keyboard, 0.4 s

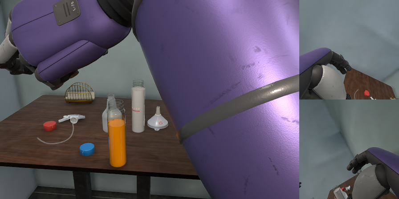R 322 139 936, -74 27 -62, -68 -34 65, 136, tips 27 -1 220, 41 160 219, 11 163 219, -17 70 116, -37 68 104. L -188 86 503, -23 52 82, 93 -14 34, 136, tips 27 1 220, 41 -160 219, 11 -163 219, -17 -70 116, -37 -68 105. Camera 451, 1 36 93, 100 -2 0

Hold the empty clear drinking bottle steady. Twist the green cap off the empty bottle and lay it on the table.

R> d32 f57 w13 k4 e12 l6 x28 thumb 0 14 0 index 0 -15 0 middle 0 -16 0 L> d39 f13 w81 k11 e27 j11 x29 thumb 0 -14 0 index 0 16 0 middle 0 16 0
